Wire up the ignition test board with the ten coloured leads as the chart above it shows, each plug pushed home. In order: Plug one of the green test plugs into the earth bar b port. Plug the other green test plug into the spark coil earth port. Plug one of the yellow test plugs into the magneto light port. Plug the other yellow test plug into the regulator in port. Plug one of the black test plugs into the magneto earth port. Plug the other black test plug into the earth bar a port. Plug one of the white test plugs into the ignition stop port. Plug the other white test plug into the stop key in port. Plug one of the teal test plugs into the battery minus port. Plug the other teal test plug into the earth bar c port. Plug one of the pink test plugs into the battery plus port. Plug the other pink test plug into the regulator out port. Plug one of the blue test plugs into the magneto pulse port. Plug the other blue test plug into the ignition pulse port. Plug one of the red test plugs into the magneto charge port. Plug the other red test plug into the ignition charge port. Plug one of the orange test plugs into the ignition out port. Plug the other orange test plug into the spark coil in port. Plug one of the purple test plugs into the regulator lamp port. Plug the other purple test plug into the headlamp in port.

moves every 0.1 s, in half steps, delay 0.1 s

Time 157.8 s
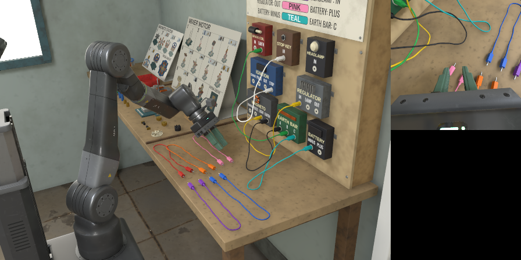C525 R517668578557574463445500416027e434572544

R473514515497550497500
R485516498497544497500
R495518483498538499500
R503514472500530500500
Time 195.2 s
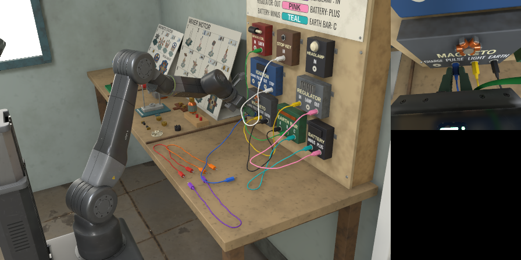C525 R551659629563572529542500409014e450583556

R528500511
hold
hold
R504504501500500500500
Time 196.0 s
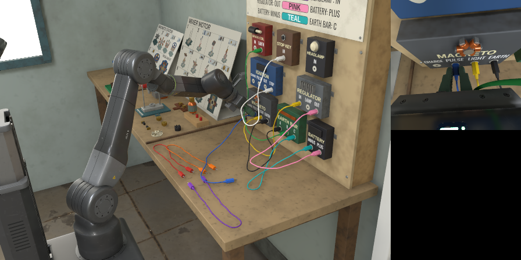C525 R551659629562573529542500409013e450582557

hold
hold
hold
hold
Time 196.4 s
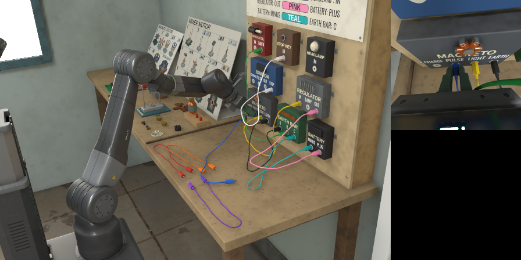C525 R551659629562573529542500409013e450583557

hold
hold
hold
R509502502503500497500
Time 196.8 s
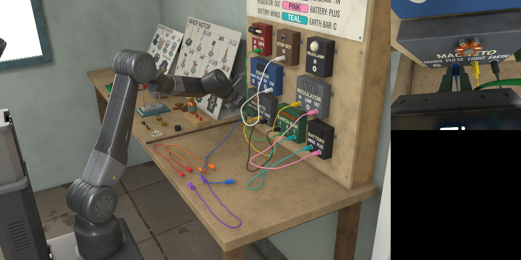C525 R551659629562573529542500409013e450583557

R511500503505498495500
R514500505
R516498506
hold
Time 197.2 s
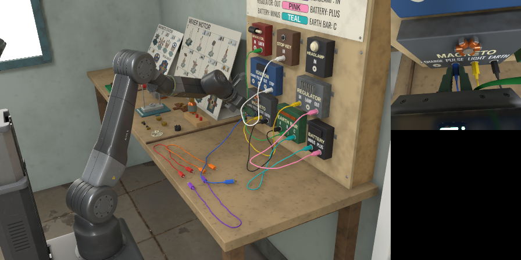C525 R551659629563572530543500410013e450582556

hold
R509500502
R502500499
R499500498
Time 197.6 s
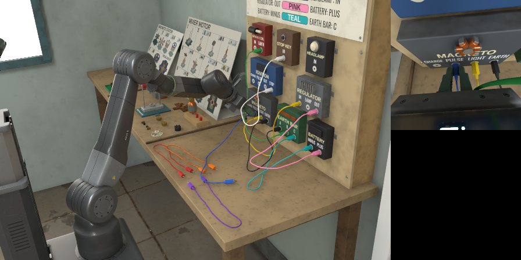C525 R551659629563571530543501410013e450582556

R497498497501500498513
hold
hold
hold
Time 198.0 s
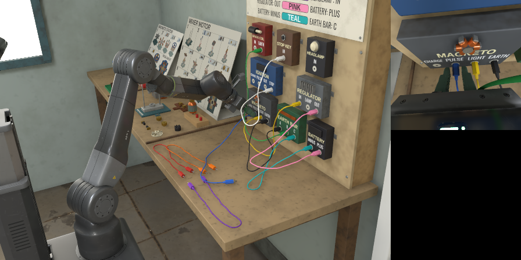C525 R551659629564570531543501410026e450582556

R497496497
R488488493
R476478486
R457462478499502502500
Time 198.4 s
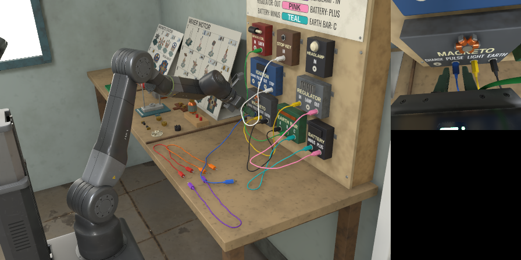C525 R549658628564570531543501410026e449581555

R438452471497502505500
R417448460496500507500
R402450451494500510500
R394458443493500514500
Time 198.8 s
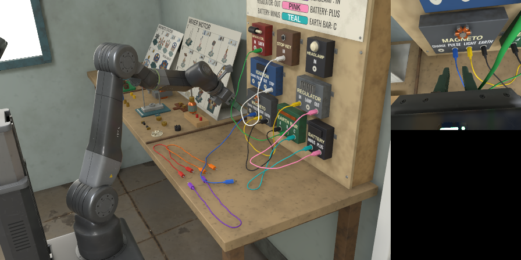C525 R534648621561574529542500409026e439574546

R397470432491498519500
R411486414489496521500
R429502397488492524500
R455516384488488524500
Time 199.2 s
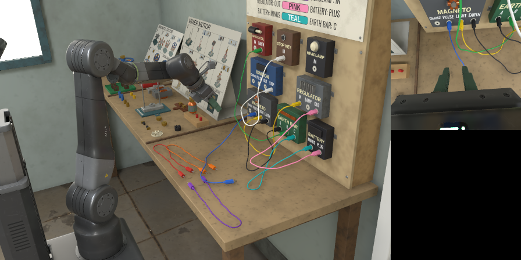C525 R513643605550583525544500410026e425567529

R474524377487488522500
R483524374487486522500
R485520374487486522500
R487516373485486521500
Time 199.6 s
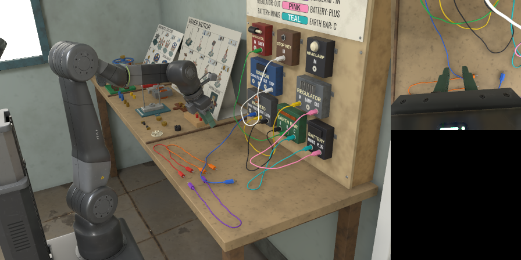C525 R507647578534592522553500415026e417565516

R488514375485486521500
R489510387486488518500
R489506404487490514500
R493504427490492511500
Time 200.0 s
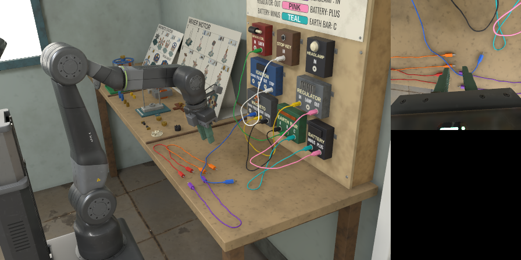C525 R504650553519597515561500421026e412565510

R497504449494494508500
R499502471495498505500
hold
hold
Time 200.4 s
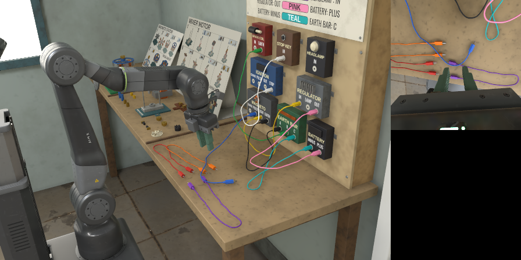C525 R503650544513598512564501423026e411565510

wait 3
R501502502
hold
R501500502
hold
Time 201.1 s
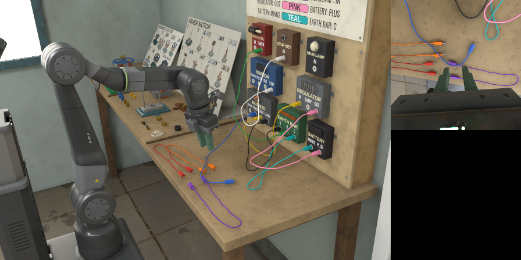C525 R503651544513598511564500423026e412565510

hold
R504514499504508493500
R510528497510520485500
R513540494515528477500
R516546492517536471500
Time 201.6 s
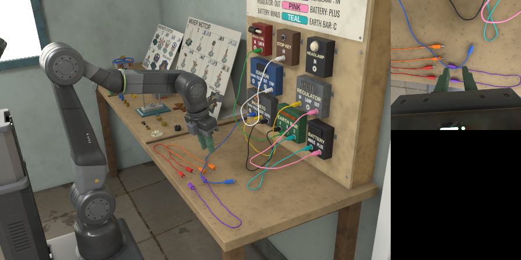C525 R505654544520597514558500419026e410565510

R518544491516540467500
R520538490514538467500
R518526489510534468500
R516516490507532471500
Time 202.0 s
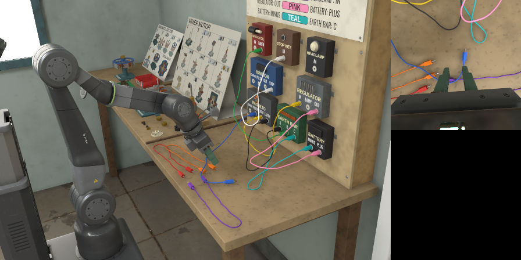C525 R509663542545588515533499406026e407565507

R514512492505528474500
R514512492505524478500
R513514494504522482500
R515520496502520485500
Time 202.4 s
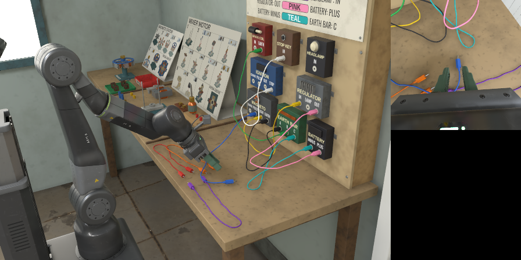C525 R512667540564577507512499401026e409565509

R517528495501518487500
R517532495502514491500
R514530498503510495500
R508518500501506498500
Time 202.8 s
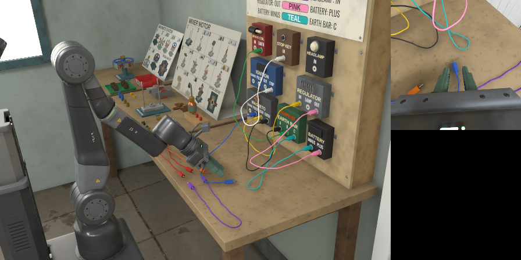C525 R515673539570571498498499400026e418565513

R504504499
hold
hold
hold
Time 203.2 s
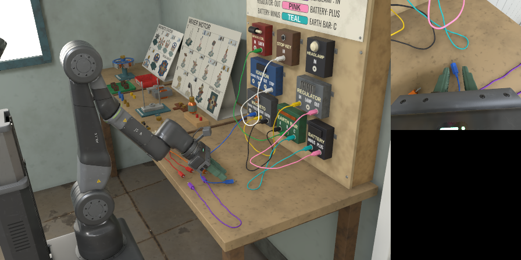C525 R517675539571570497496500400026e422565515

hold
R513514501
R525528502500498500500
R525530500
R512524499
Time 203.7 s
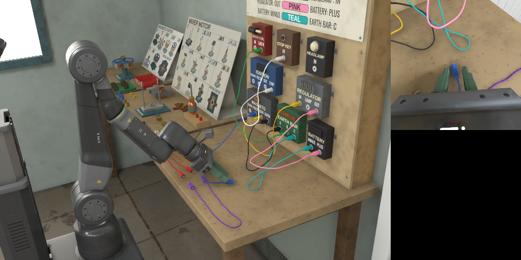C525 R519678539571570497496500400026e427566516

R504512501500498500500
R500504500
hold
R500500500500500500474
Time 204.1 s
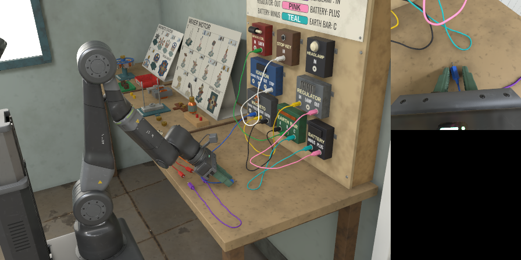C525 R521681539571570498497500400026e432567516

R500498500
hold
hold
hold
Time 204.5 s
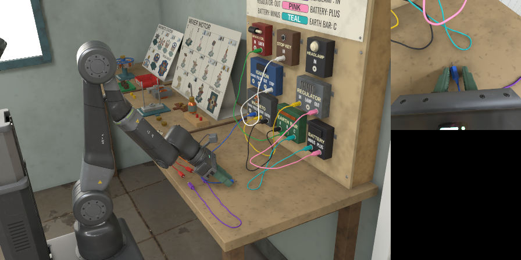C525 R521681539571570498497500400026e432567516

hold
hold
hold
R495474505500496500500
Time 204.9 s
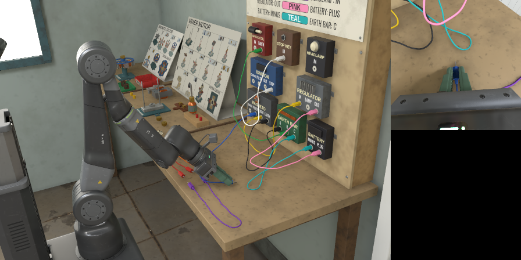C525 R521681539571570498497500400012e432567516

R490448517500492500500
R472436543500486500500
R454436568500478500500
R443450588500476500500
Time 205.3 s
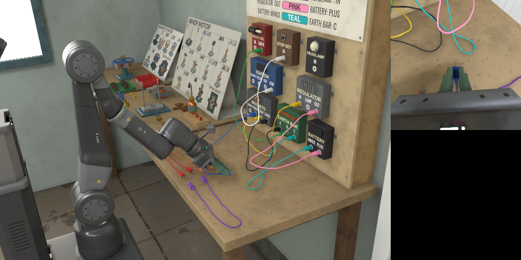C525 R518672543571571502504500400012e421565515

R443466598500476500500
R459468604500478500500
R479462607501480502500
R500456608501484502500
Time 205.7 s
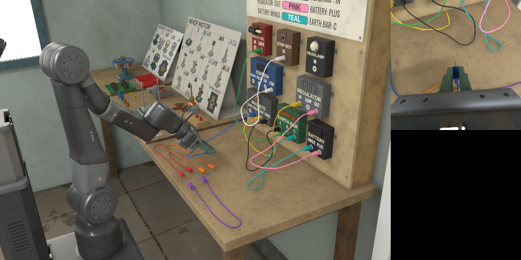C525 R507663564570570515521499402012e412565511

R516450607500488500500
R531448601500490500500
R540446597502492499500
R547444593502494499500
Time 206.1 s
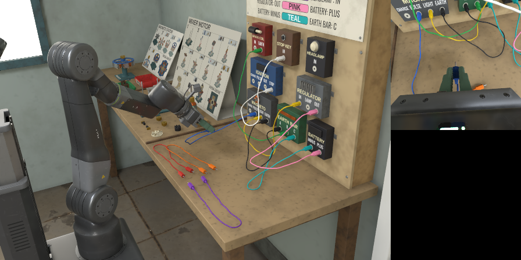C525 R510652588567571521531499405012e417565518

R551442590500494500500
R556442585
R561442581502496499500
R568442577501494498500
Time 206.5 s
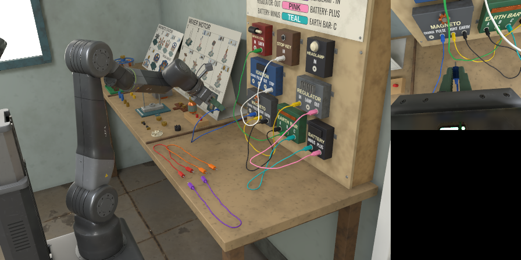C525 R521640608566571524535500406012e425567530

R573444565499494498500
R575452540500494500500
R570462515502494499500
R554476492501494498500
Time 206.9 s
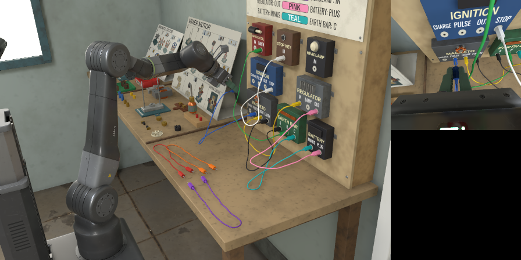C525 R537629622565571527539499408012e435572542

R536488480
R518494483
hold
hold
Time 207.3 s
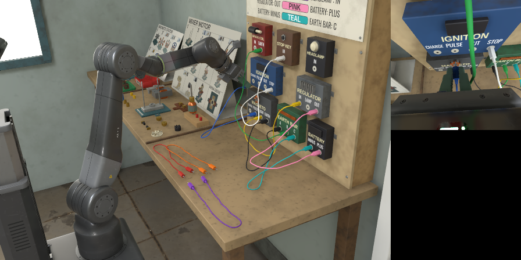C525 R546626620564571529542499409012e439573543

hold
hold
hold
R497496497
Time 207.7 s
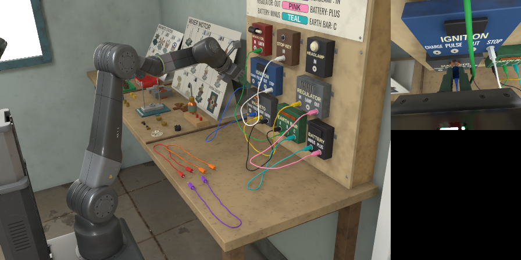C525 R546626620565571529541499409012e439573543

hold
hold
hold
hold
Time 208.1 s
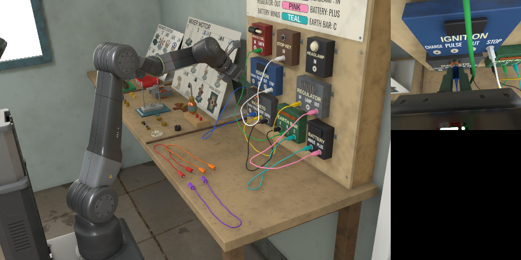C525 R546626620565571529541499409012e439573543

R499498498
R504498501
R509498502502498499500
R509498502
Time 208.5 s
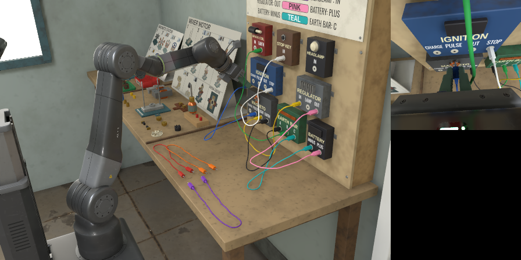C525 R546626620565571529542499409012e439573543

R509498502
R509498504
R509496504
R509496502
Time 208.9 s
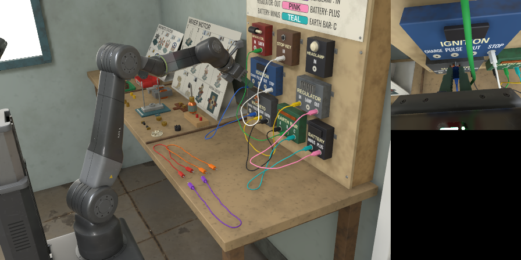C525 R549626621564570530542500409012e441574545

R509498502
R509498502501500502500
R507498502
R509498502
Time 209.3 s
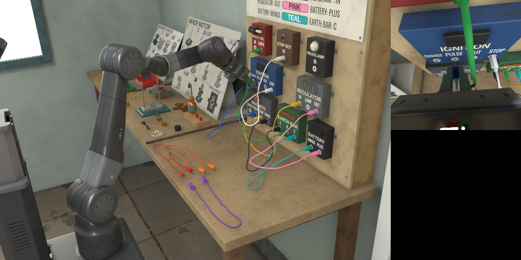C525 R551626622564571530542500409012e443575546

R509496504
R509498504
R509498502
R511498503501500498500
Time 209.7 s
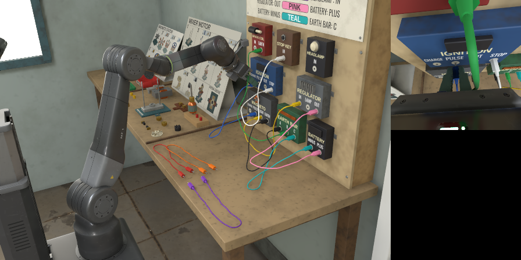C525 R553626623564571530542500409012e445576548

R514498505
R516498506
R518498506
R520500507503500495500
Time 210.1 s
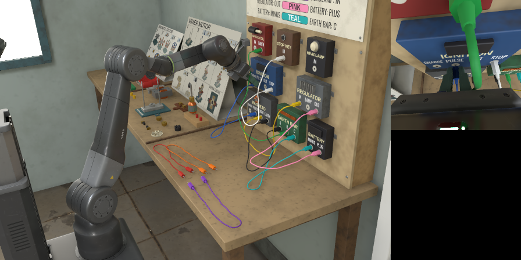C525 R554626624563571530542500409012e446577549

R523500510
R525500510
hold
hold
